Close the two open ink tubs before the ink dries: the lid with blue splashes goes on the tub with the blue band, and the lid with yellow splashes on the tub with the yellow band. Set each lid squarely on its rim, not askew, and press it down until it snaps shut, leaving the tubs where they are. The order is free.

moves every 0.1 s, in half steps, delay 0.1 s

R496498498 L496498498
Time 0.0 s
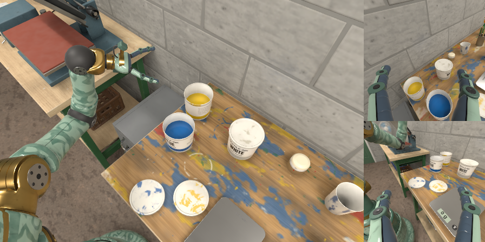C556 R495639235479525595597493523083t500451596i500549597e451658174 L479602364594527519512524404083t500550596i500451597e416649357

Lt500502499i500498499
Lt500509496i500491496
Lt500517489i500483489
Lt500520485i500480485
Lt500515486i500484486
Lt500508492
hold
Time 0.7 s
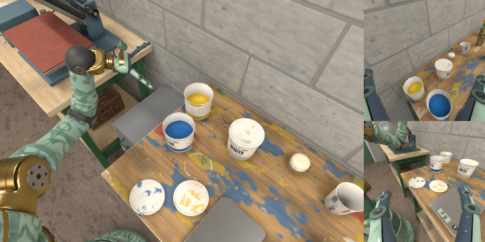C556 R495639235479525595597493523083t500451596i500549597e451658174 L479602364594527519512524404083t500571581i500431583e416649357

hold
L500498496t500502498
L511502490501502503500
L522510482500504504500
L525540470499508515500
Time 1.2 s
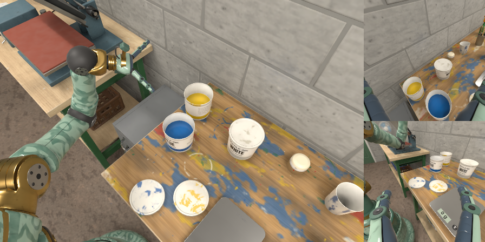C556 R495639235479525595597493523083t500451596i500549597e451658174 L482603362594529517511524403083t500573579i500427580e416648357

L522572457502514525500
L513588449502516529500
L506590445501518531500
L497588446499518530500
L491588445499518530500
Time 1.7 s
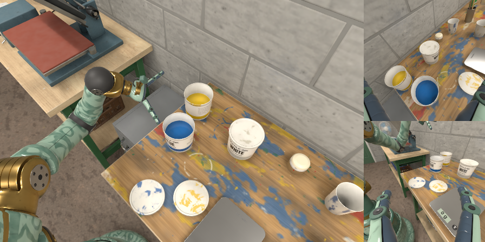C556 R495639235479525595597493523083t500451596i500549597e451658174 L485626349585552505490525404083t500573579i500427580e414655354

L485586442501518531500
L481584442501516531500
L478584443501516531500
L474584442501518531500
L470582442501518531500
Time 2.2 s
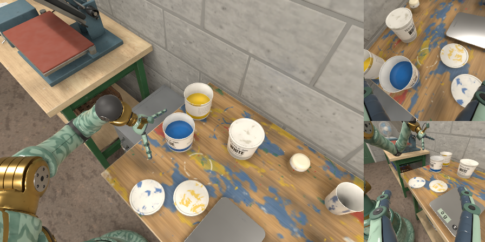C556 R495639235479525595597493523083t500451596i500549597e451658174 L480650334566575493468519407083t500573579i500427580e408662350

L468580441499518530500
L467580443499518530500
L465580442501516531500
L463580443501516531500
L462578445500516529500
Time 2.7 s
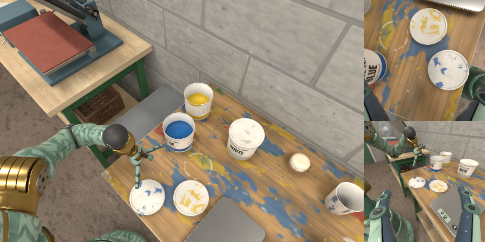C556 R495639235479525595597493523083t500451596i500549597e451658174 L471672318540590485450508414083t500573579i500427580e404665347

R498500499 L465572453501514522500
L469566461499508515500
L477554474500504509500
L485540484
L493522492
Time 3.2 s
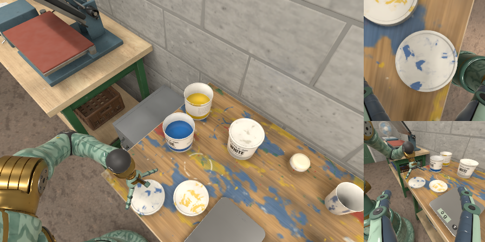C556 R495639235479525595597493523083t500451596i500549597e451658174 L464689309527595483443501418083t500573579i500427580e399668344

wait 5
L497498501
hold
hold
hold
L497516501
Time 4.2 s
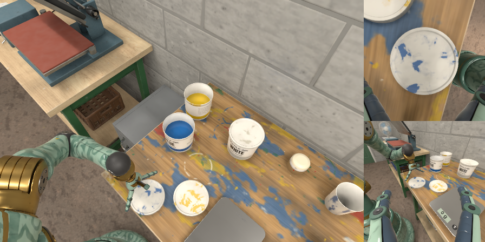C556 R495639235479525595597493523083t500451596i500549597e451658174 L464690309527595483444501417083t500573579i500427580e399669344

L496532500
L496538500
L497534501
L498526499
L498516499
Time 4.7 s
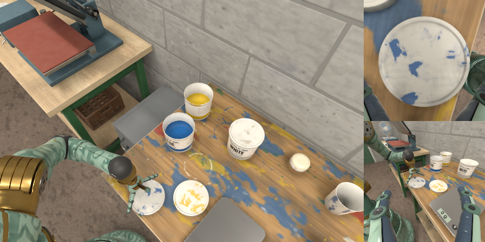C556 R495639235479525595597493523083t500451596i500549597e451658174 L463698309527595483444501417083t500573579i500427580e395670341

L498508499
hold
L497500501
Lt500497503i500506505
Lt500488510i500512510
Li500512509
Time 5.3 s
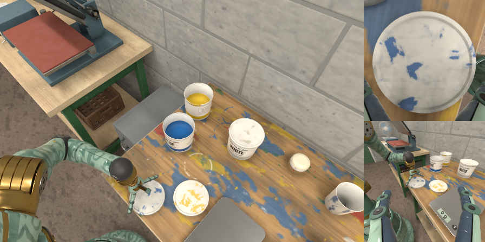C556 R495639235479525595597493523083t500451596i500549597e451658174 L463699309527595483444501417083t500572581i500430583e395670341

Lt500490507i500512508
Lt500505496i500501501
Lt500503498i500506504
Lt500501500i500508505
Lt500497502i500509505
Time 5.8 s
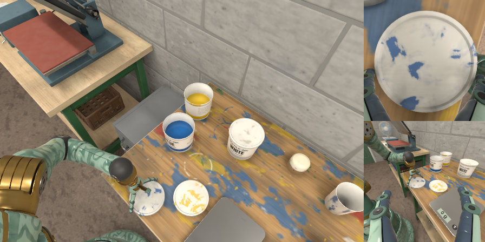C556 R495639235479525595597493523083t500450596i500549597e451658174 L463699309527595483444501417083t500568584i500437588e395670341

L498500499t500495503i500508504
Lt500495503
Lt500494504i500508504
Lt500494505i500509505
Lt500493505i500511506
Lt500492506i500513507
hold
Lt500491506i500515507
L498494499
L500486500
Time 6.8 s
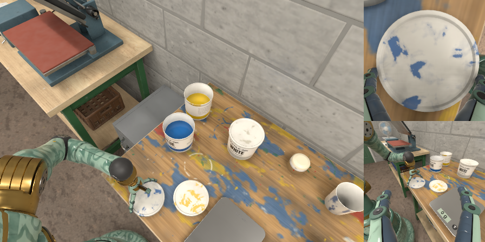C556 R495639235479525595597493523083t500451596i500549597e451658174 L463699309527595483444501417083t500566585i500440590e395670341

L503470504498498499500
L505452509499492497500
L516430523500480496500t500493505i500498500e531488519
L528416540500468496500e545484521
L527430541501472498500e542484520
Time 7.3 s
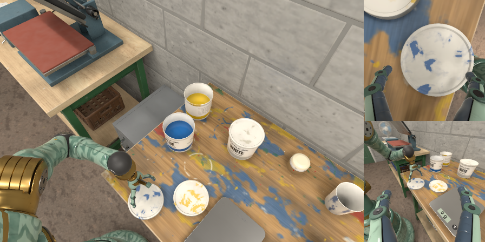C556 R495639235479525595597493523083t500451596i500549597e451658174 L466687313531594485452502412083t500556592i500451596e401668345

R498498499 L514466522500486500500e524490511
Li500499500
hold
L495500496500502500500t500510494i500490494
L488508483500506500500t500519486i500480485
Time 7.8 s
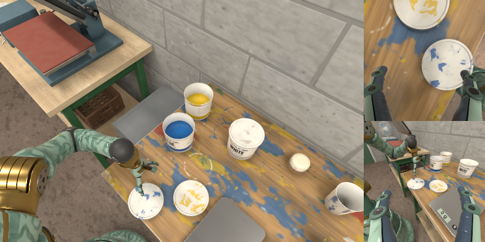C556 R495639235479525595597493523083t500451596i500549597e451658174 L469680317532594488461502408083t500553594i500447595e404666346

L480520468500512500500t500518486
L474540457501522503500
L472554456501526503500
L478552467499520502500
L485538480500512500500
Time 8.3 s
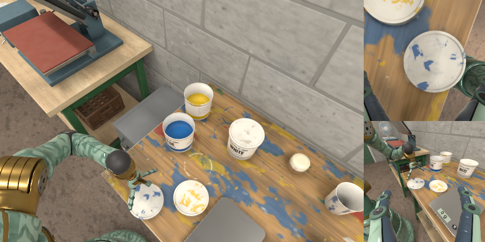C556 R495639235479525595597493523083t500451596i500549597e451658174 L464690308528594484447501415083t500573580i500429582e398669343

L493520490500506500500
L497510496
L500516500
L497524501
L497522501
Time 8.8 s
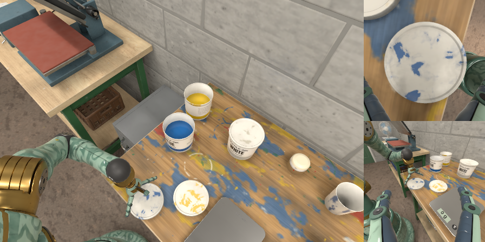C556 R495639235479525595597493523083t500450596i500549597e451658174 L463696306528594482444501417083t500573580i500427580e396670342

L498516499
hold
L498502499
Li500502502
Lt500488510i500512510
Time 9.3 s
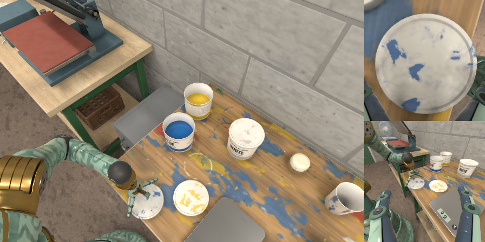C556 R495639235479525595597493523083t500451596i500549597e451658174 L463699306528594482444501417083t500573580i500427580e396670341

hold
Li500512509
Lt500499500i500504503
Lt500504497
Lt500502499i500507505
Lt500500501i500506504
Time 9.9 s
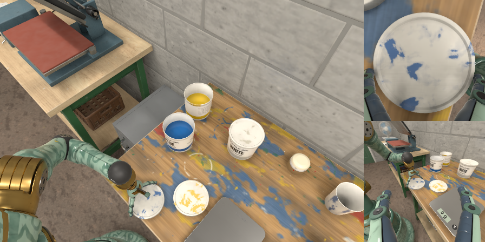C556 R495639235479525595597493523083t500451596i500549597e451658174 L463699306528594482444501417083t500567585i500436588e396670341

Lt500497502i500508504
hold
Lt500495503i500507504
hold
Lt500494505i500508505
Lt500493505i500509505
Li500510505
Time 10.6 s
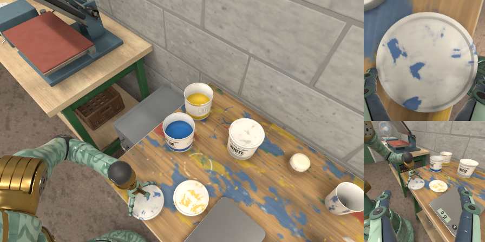C556 R495639235479525595597493523083t500450596i500549597e451658174 L463699306528594482444501417083t500565586i500439589e396670341

Lt500494504
L497496501
L497490501
L501474503
L504458506
L515440520t500493505i500512506
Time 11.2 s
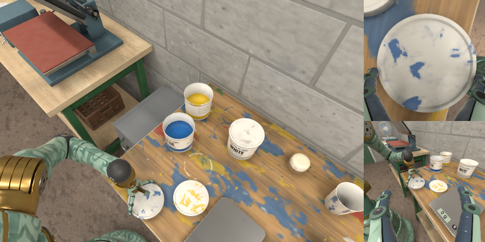C556 R495639235479525595597493523083t500451596i500549597e451658174 L463694307528594482443501417083t500565586i500439589e398669343

L528422540t500491506i500514507
L534422551500490500500
L534434554501476498500e538472527
L535442556500468496500e529460531
L536446559500464496500e527462528
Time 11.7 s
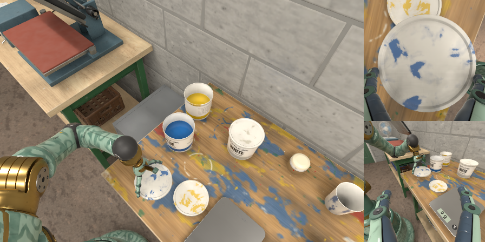C556 R495639235479525595597493523083t500451596i500549597e451658174 L473676319531594486456502410083t500565586i500440590e407661350

L535452563500464496500e524468520
L534456564500464496500e519460525
L533458566500462496500e517456526
L532460568500462496500
L529464569500464496500
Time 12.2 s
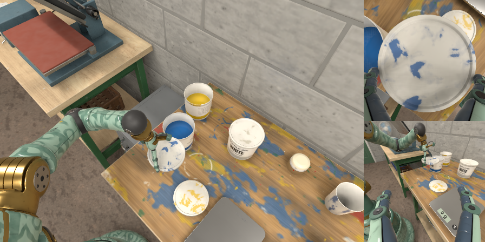C556 R495639235479525595597493523083t500450596i500549597e451658174 L483664337537593498489502401083t500565586i500440590e413652356

L529468571500464496500
L524476575500464496500
L521488578500464496500
L512506568500466496500
L504526553502472496500
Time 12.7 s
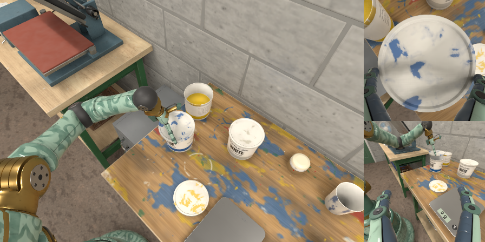C556 R495639235479525595597493523083t500451596i500549597e451658174 L490660357539591510522501402083t500565586i500440590e416648357

L499536530501482498500
L496536514501492498500
L496524503
hold
hold
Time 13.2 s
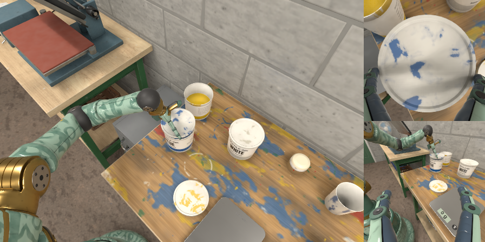C556 R495639235479525595597493523083t500450596i500549597e451658174 L490668362539591514530501405083t500565586i500440590e414651356

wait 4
L497498496
hold
hold
L496506498
L495512497
L495512497
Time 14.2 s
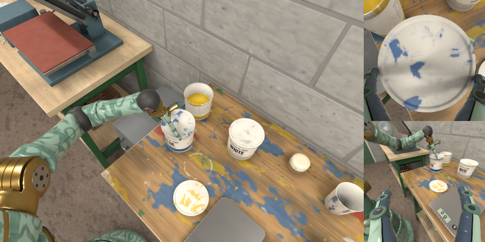C556 R495639235479525595597493523083t500450596i500549597e451658174 L490669362539591514530501405083t500565586i500440590e413652356

L496510498
L500506500
hold
L502498501
hold
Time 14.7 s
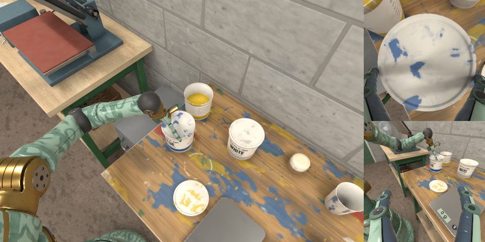C556 R495639235479525595597493523083t500450596i500549597e451658174 L490671362539591513530501405083t500565586i500440590e413653355

L501500498501500503500
L499502497500500504500
L498502499497500505500
L498502499497500505500t500494504i500510505
Lt500498501i500503502
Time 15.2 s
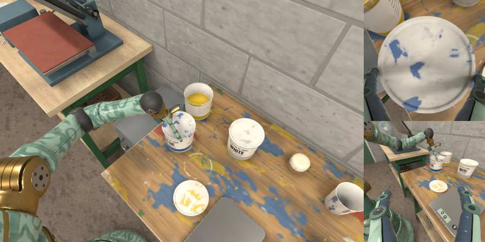C556 R495639235479525595597493523083t500450596i500549597e451658174 L490672362536593513530501405083t500565586i500440590e415652356

L496500498499500502500t500501499i500499499
Lt500503498i500497498
Lt500505496i500495497
Lt500507493i500488489
Lt500505495i500490492
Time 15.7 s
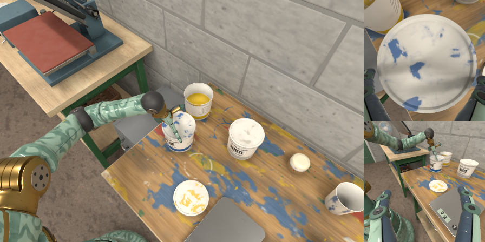C556 R495639235479525595597493523083t500450596i500549597e451658174 L490672362535593512530501405083t500570582i500433585e415652356

hold
L498496499
L500484496
L503474495t500497503i500506505
L505476498t500488510i500512510
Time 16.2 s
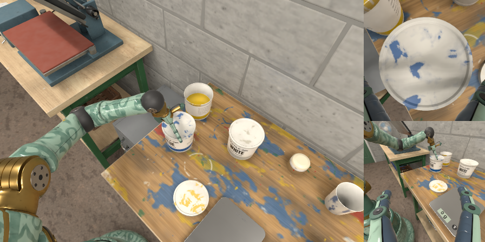C556 R495639235479525595597493523083t500450596i500549597e451658174 L491669362535593512530501405083t500573580i500428581e416651356

L506482501498500499500i500511509
Lt500490507i500507504
L500496500t500495504i500502500
L498498499t500497502
Lt500489507i500507504
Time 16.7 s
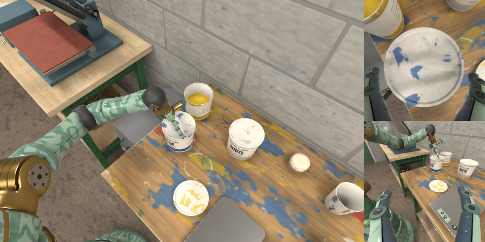C556 R495639235479525595597493523083t500450596i500549597e451658174 L492667362535593511530500405083t500560590i500440590e418650356

Lt500492505i500508505
Lt500495503i500510506
Lt500497501i500506503
Lt500499500i500504502
Lt500494502i500510503
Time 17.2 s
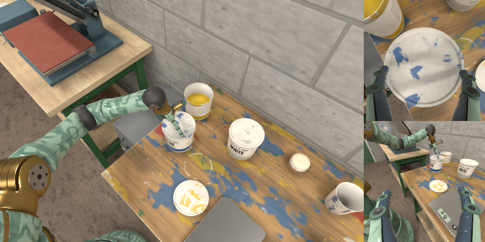C556 R495639235479525595597493523083t500450596i500549597e451658174 L492667362535593511530500405083t500551595i500449596e418650356

Lt500501500i500503501
Lt500500501i500499500
L496504498i500496499
L498512499
L500516500
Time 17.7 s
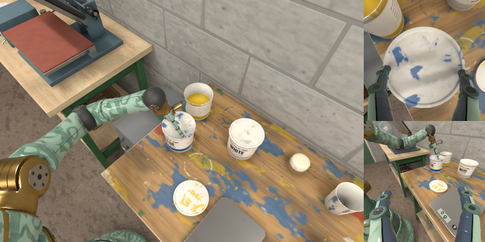C556 R495639235479525595597493523083t500450596i500549597e451658174 L492669362535593511530500405083t500550596i500451597e418650356

L501516498
L501520498499500502500
L500524500t500499500
L500524500t500498500i500501501
hold
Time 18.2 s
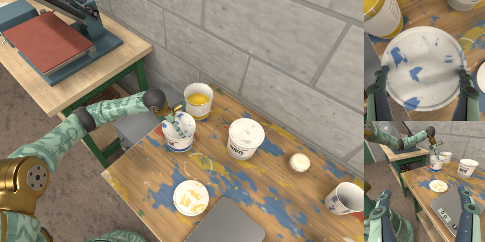C556 R495639234479525595597493523083t500450596i500549597e452658175 L492669362536593511530500405083t500551596i500449596e418651356

Li500502501
hold
L500522500t500497501i500503501
L498508499t500497502
L496490498t500501500i500499500
L497468488502504501500t500515490i500486490
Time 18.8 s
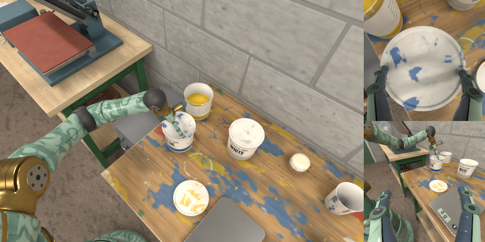C556 R495639235479525595597493523083t500450596i500549597e452658175 L493669362535593511530500405083t500550596i500449596e418651356

L498448471500508500500t500525481i500476482e512476508
L502452444500516500500t500520484i500480484
L507470419503522499500t500510491i500488490
L511490406501526498500
L513506402500526500500
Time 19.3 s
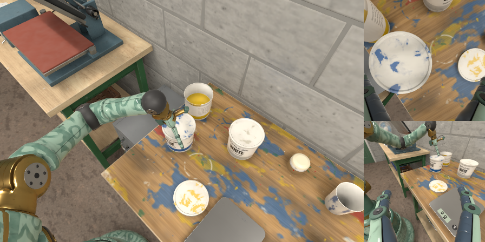C556 R495639235479525595597493523083t500450596i500549597e451658174 L495660346537593506514500401083t500573580i500428581e424649355

L512520404500526500500
L513530407500526500500
L511538410500526500500
L511546415501526498500
L511556421501526498500
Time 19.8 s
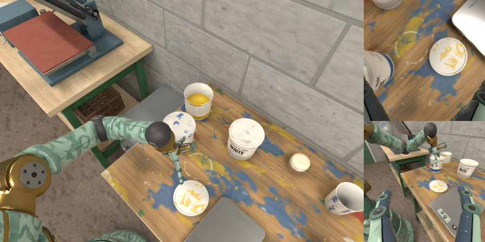C556 R495639235479525595597493523083t500450596i500549597e451658174 L498669321537593497490501401083t500573579i500427580e431657348

L509564429500526500500
L507566443500522500500
L503566460500516500500
L501556478500510500500
L500542491
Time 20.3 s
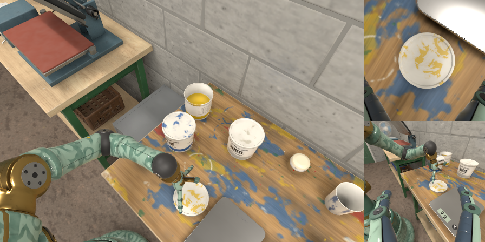C556 R495639234479525595597493523083t500450596i500549597e451658174 L500686307536593491473501404083t500573579i500427580e432665341

L497524496
hold
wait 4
L499500502
hold
hold
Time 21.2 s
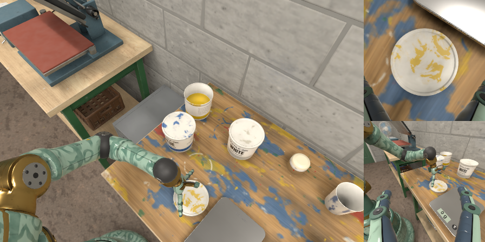C556 R495639235479525595597493523083t500450596i500549597e451658174 L500690307536593491473501404083t500573579i500427580e431666341

hold
L498516499
L496532498
L496538498
L498534499
